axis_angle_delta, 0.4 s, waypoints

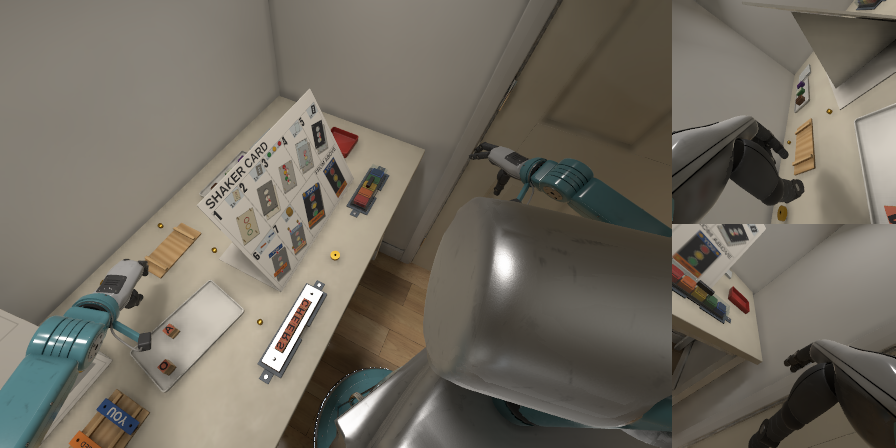R 398 -522 931, 29 -25 -92, 95 -7 32, 96, tips 15 -12 123, 21 106 124, 4 106 125. L 584 339 895, 33 5 -94, -80 54 -25, 22, tips 15 -21 124, 15 -73 125, 6 -44 75. Base. Camera 167 146 1528, 43 -33 -84, -55 -83 4

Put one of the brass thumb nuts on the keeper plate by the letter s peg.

right position: 0.0 0.0 0.0; thumb: 0.0 0.0 0.0; index: 0.0 0.0 0.0; middle: 0.0 0.0 0.0
left position: 6.1 6.2 -1.3; rotation: -0.26 0.30 0.92 33.1; gripper: 2.3; thumb: 0.0 0.0 0.0; index: 0.0 0.0 0.0; middle: 0.0 0.0 0.0
base: 0.0 0.0 0.0
